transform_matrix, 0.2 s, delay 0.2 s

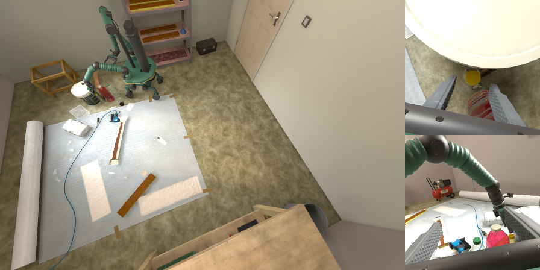R 382 16 523, 27 96 -7, 96 -27 6, 110. L 650 341 258, 25 -5 -97, -19 -98 0, 58. Base. Camera -1017 1707 2059, -2 -39 -92, -100 -5 5
right matrix: -0.041 0.962 0.270 0.382 0.084 -0.266 0.960 0.016 0.996 0.063 -0.070 0.523; gripper: 0.110
left matrix: 0.949 -0.191 0.250 0.650 -0.183 -0.982 -0.052 0.341 0.255 0.004 -0.967 0.258; gripper: 0.058
base: 0.000 0.000 0.000

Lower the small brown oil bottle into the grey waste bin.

right matrix: -0.041 0.962 0.270 0.382 0.083 -0.266 0.960 0.016 0.996 0.061 -0.069 0.523
left matrix: 0.950 -0.191 0.248 0.653 -0.184 -0.982 -0.051 0.340 0.254 0.003 -0.967 0.243
